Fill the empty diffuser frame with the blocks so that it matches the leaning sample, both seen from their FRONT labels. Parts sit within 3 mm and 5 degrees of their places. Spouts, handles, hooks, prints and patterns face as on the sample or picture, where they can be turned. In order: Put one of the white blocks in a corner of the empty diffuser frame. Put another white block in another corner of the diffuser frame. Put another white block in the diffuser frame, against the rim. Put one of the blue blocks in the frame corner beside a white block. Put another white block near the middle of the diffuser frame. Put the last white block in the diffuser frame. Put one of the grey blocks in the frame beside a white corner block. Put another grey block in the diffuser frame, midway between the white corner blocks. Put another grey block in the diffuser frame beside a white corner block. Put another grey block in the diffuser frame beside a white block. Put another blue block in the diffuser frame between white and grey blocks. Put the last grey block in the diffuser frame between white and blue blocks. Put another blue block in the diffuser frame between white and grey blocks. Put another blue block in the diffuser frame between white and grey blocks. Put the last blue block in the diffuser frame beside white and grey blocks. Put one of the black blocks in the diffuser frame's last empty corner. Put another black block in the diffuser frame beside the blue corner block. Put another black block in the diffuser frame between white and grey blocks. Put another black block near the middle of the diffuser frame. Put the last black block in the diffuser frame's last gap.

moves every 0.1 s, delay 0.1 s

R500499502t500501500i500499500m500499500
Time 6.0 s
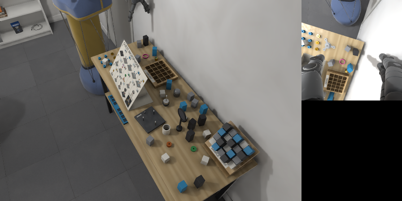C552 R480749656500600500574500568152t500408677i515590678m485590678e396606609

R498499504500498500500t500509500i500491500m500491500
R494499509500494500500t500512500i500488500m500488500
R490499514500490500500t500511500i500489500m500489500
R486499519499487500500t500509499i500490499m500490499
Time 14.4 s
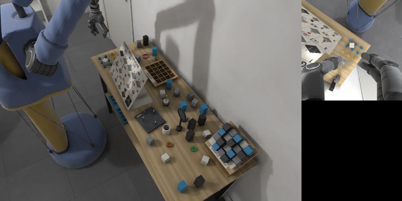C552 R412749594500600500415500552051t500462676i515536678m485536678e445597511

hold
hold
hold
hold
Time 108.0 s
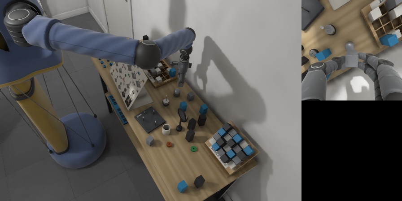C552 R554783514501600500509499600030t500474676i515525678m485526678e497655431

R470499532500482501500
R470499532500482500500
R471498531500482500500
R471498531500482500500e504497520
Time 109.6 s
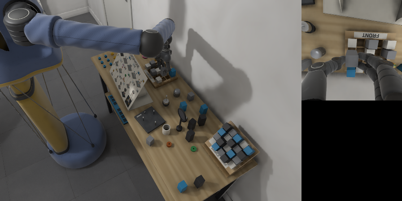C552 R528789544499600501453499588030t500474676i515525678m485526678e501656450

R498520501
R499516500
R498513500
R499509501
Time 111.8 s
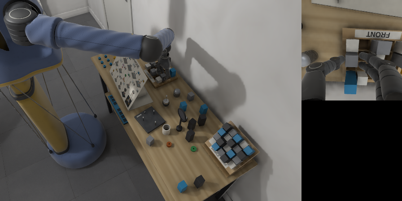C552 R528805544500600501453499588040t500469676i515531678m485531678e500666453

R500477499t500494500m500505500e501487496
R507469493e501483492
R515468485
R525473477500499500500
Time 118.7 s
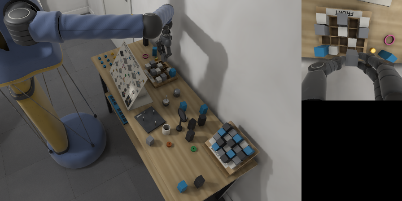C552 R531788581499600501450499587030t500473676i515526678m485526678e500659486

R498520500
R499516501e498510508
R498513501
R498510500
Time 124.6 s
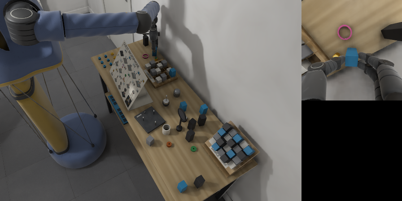C552 R512803620507600500510499600032t500472676i515526678m485527678e488677522

R498497500i500481494m500482494
R499489499500501500500
R500479496500502500500
R501471487500505500500
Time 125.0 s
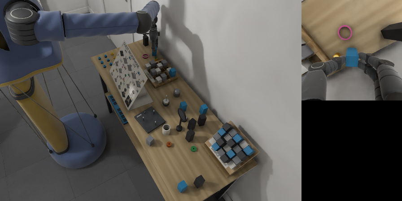C552 R512802620507600500510499599030t500474676i515526678m485526678e489677521

R502466476500510500500e512484477
R504464467500514500500e514474472
R505466461499516501500e514466471
R505470459499517501500e512463468
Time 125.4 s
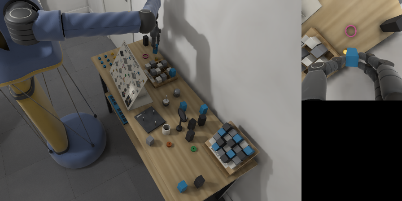C552 R514788610507600500524499597030t500474676i515526678m485526678e494668510

R505476458499517501500e510470467
R506485457499518501500e508475469
R506496456499519501500e506487467
R507498456500518500500e506496464
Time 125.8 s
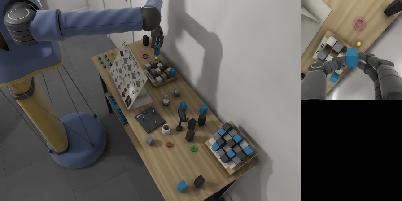C552 R516779591506600498549499587030t500474676i515526678m485526678e499653494

R506500456500518501500
R505501456499518501500
R506499457499518500500
R505500460500517500500e501504465
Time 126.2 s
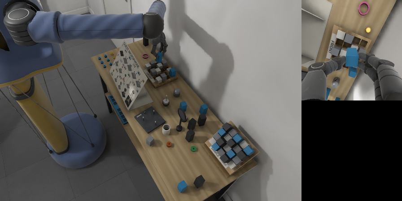C552 R520779572505600496571499570030t500474676i515526678m485526678e502653476

R505500464500515500500e500503469
R503499472499512500500e499502477
R502499480499508501500
R500499491499504501500
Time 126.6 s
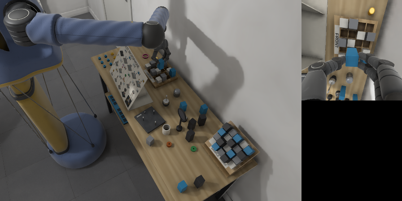C552 R522779555504600495585499552030t500474676i515526678m485526678e502654462

R499499498
hold
R499498501500500499500
hold
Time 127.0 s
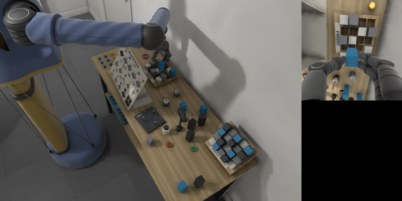C552 R523779553503600494587500549030t500474676i515526678m485526678e502654460

R498499500
hold
hold
hold
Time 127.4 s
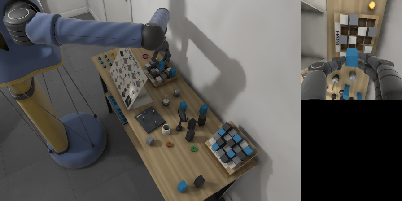C552 R523779553504600494587500549030t500474676i515526678m485526678e501654460

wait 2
R498504501
R498511501
R499517501
R499521500
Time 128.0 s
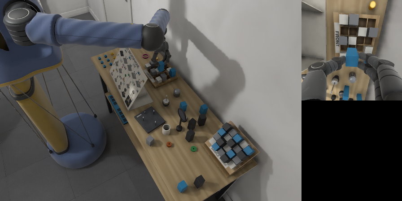C552 R522782553503600494587500549030t500474676i515526678m485526678e501656460

R499521500
R498519500e499512502
R498516501e499509502
R499513500e499509502
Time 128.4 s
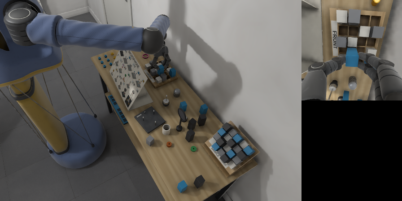C552 R522792553503600494587500549030t500474676i515526678m485526678e501661462

R499509500e499508501
R498507501e499507501
R498506501e499507501
R499506501t500523491m500481493e499506501
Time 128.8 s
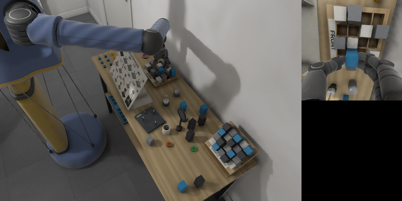C552 R523797553504600494587500549030t500474676i515526678m485526678e501664463

R499506501e499506501
R499505501e499505500
Re500502502
R498499500
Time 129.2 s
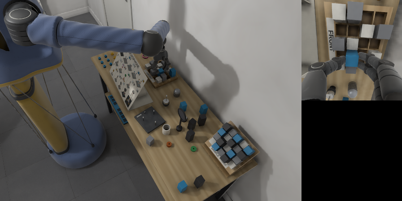C552 R523801553504600494587500549030t500474676i515526678m485526677e501666464

hold
R499499500501501500500
hold
R499499500500500500500
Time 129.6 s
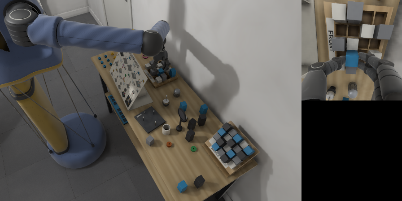C552 R522801553504600495588499548030t500474676i515526678m485526677e501666463

Rt500518494i500486496m500486496
Rt500506498i500495499m500495499
Rt500499500i500501500m500501500
Rt500498500i500502500m500502500
Rt500497500i500503500m500503500
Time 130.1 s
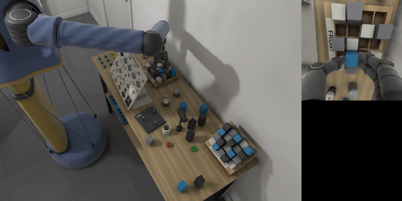C552 R523801553504600495588499548033t500472676i515527678m485527678e501666463

Ri500503500m500503500
Rt500498500
Rt500498500i500502500
R498497501t500496500i500504500m500503500
R498487501t500493500i500506500m500506500
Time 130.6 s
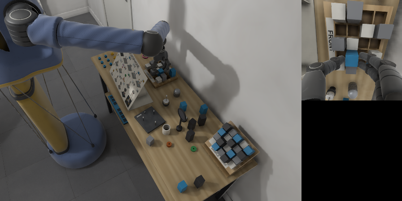C552 R523801553504600495588499548039t500469676i515531678m485530678e501666463

R500477498
R507472487500499500500
R514474473500498500500
R519481462500498500500e498485468
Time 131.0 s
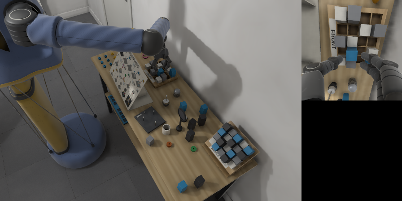C552 R524793551504600495587499549051t500462676i515536678m485536678e501662459

R520488455500497501500e496489464
R518491453500497501500e494493461
R515492452501497500500e493494460
R511491451501497500500e491493458
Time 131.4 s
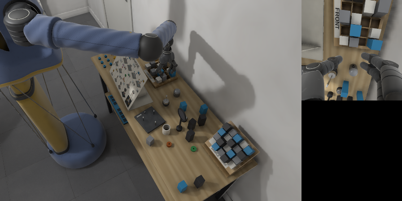C552 R533787532503600496585499552052t500462676i515536678m485536678e499656442

R507492449500497501500e489495458
R502493449500497501500e488496459
R499495449500497500500e485496457
R494497449500497500500e484498458
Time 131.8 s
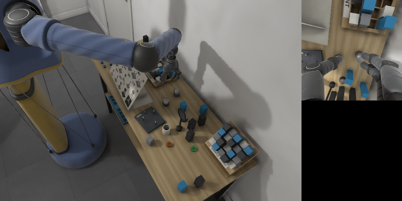C552 R537784509503600497583499556052t500462676i515536678m485536678e494652422

R490498449500497501500e481499457
R486499450500497501500e479499457
R483499451500497500500
R481500452500497500500
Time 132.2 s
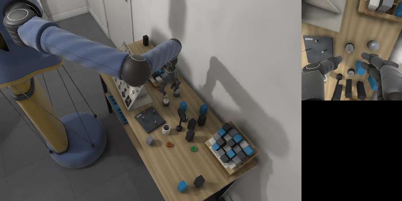C552 R533784486502600498580499560052t500462676i515536678m485536678e485651402

R480500453500497501500
R479504454500497501500
R479509454500497501500e472501463
R480510453501497501500
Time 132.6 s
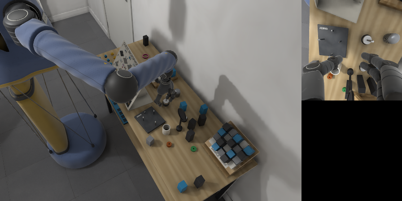C552 R524785465502600499577499564052t500462676i515536678m485536678e473651383

R480509454500497501500
R480510454500497500500
R479511454500497500500
R479510453500497501500e468501471
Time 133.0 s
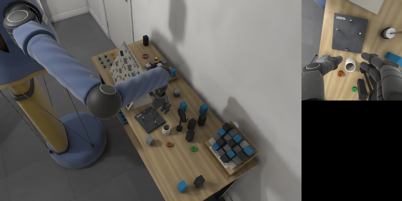C552 R516790444501600500573499568052t500462676i515536678m485536678e459653367

R480510454500497501500e469499474
R481511457500497500500
R482512461500498500500
R486511470500498500500
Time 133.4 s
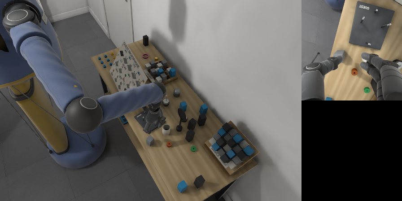C552 R507796423500600500570499571052t500462676i515536678m485536678e445653355

R490510479
R495505490500499500500
hold
hold
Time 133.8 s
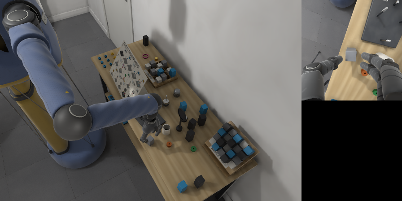C552 R503801413500600501568499573052t500462676i515536678m485536678e438654350

hold
hold
R496500500
R495503500t500503500i500497500m500497500
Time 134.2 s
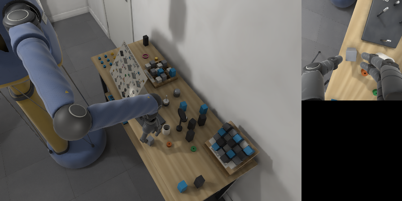C552 R503800413500600501568499573052t500462676i515536678m485536678e438654350

R496507500t500505499i500495499m500496499
R498510501t500503500i500497500m500497500
R499508501t500507499i500495499m500495499
R499505501t500499501i500500501m500500501
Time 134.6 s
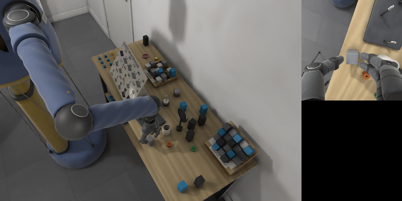C552 R502805413500600501568500573045t500466676i515533678m485533677e439655351

hold
hold
Rt500504500i500495500m500496500
Ri500494500m500495500
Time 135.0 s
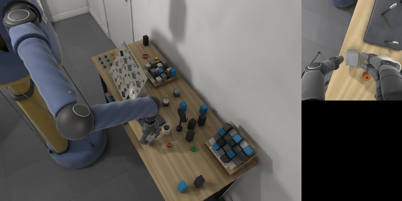C552 R502806413500600501568500573045t500465677i515533679m485533678e439655351

Rt500506500i500494500m500495500
Rt500505500i500494500m500495500
Rt500505500i500494500m500495500
Rt500500499i500499500m500499500
Rt500509497i500493497m500494498
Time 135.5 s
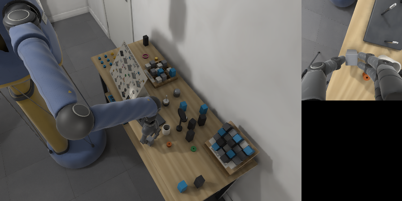C552 R502806413500600501568499573033t500471677i515526679m485527678e439655351

Rt500518494i500486495m500487496
R499497501t500526490i500481492m500482493
R500489504500499500500i500481493m500482494
R502480508500498500500
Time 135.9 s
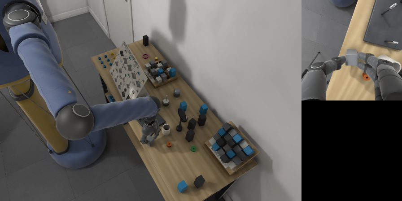C552 R502806413500600501568499573030t500473676i515525678m485526678e439655351

R505472516500496500500m500482494
R508465525500494500500
R511463533500492500500e517492511
R513465538500490500500
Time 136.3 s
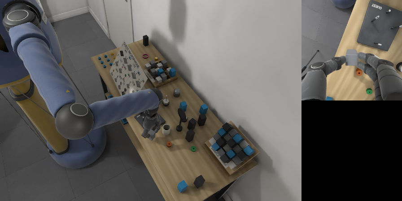C552 R505794420501600501564499577030t500473676i515525678m485526678e440654352

R515470542499489500500
R516477545499489501500
R517482548500488501500
R517487549500487500500
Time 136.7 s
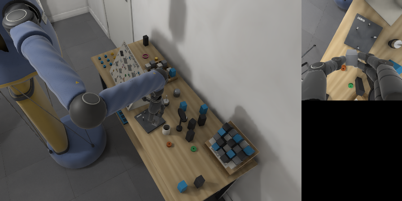C552 R512782438500600501551499586030t500473676i515525678m485526678e452650361

R516488549500487500500e535494534
R515487550500487500500e534492535
R514487551500488499500e532492537
R513489551500488499500
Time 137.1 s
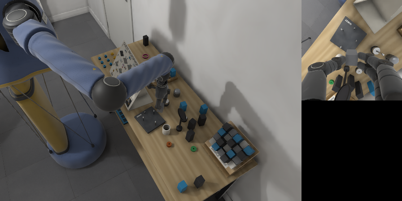C552 R520777460500600500532500595030t500473676i515525678m485526678e467647376

R512491551500487500500
R510493551501487500500
R509495552501487499500e525498542
R507497553500487499500e525496544
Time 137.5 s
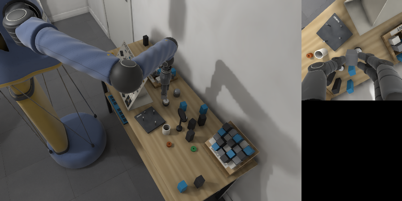C552 R526773482500600501513499599030t500473676i515525678m485526678e481645394

R506498553500487500500
R505501553500487500500
R504503553500487499500
R502503554501487499500e517502547
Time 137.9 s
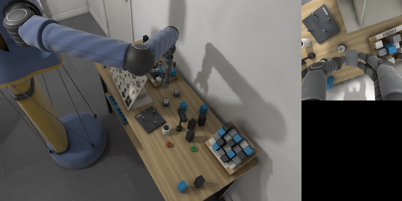C552 R529774506500600500493500600030t500473676i515525678m485526678e491645415

R500504553501488500500
R500505553500488499500
R500507553500487499500
R501505552501487499500e510505549
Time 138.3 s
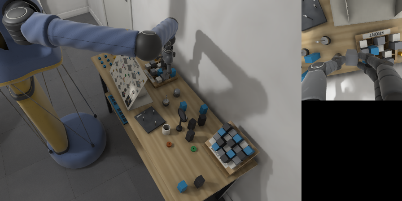C552 R531776530500600500474500596030t500473676i515525678m485526678e498646437

R500506549501488499500e508504547
R499506544500489499500e505506544
R499507534500492500500e503509535
R500504524501495500500e502506523
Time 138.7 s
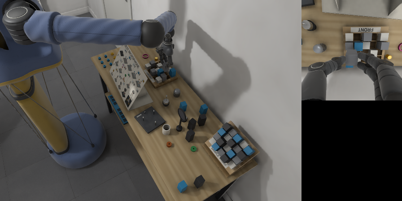C552 R531780551500600500456500590030t500473676i515525678m485526678e501648458

R499502512501497499500
hold
hold
R499498500
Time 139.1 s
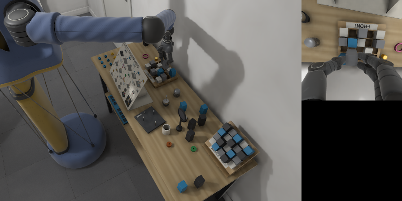C552 R532782558500600501451499587030t500473676i515525678m485526678e502648464

hold
hold
R498504501500501500500
R498511501500502500500
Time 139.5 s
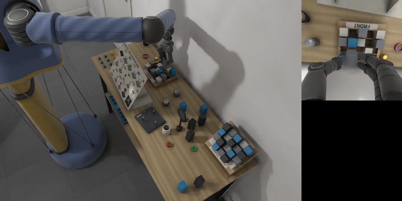C552 R532782558500600501451499587030t500473676i515525678m485526678e502649464

R498517501500502500500
R499520501
R499521501
R498520500
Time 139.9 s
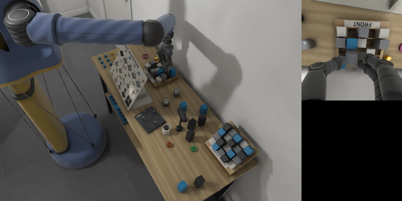C552 R531791558500600501453499588030t500473676i515525678m485526678e502654466

R499516500
R498513500
R498510501
R499507501
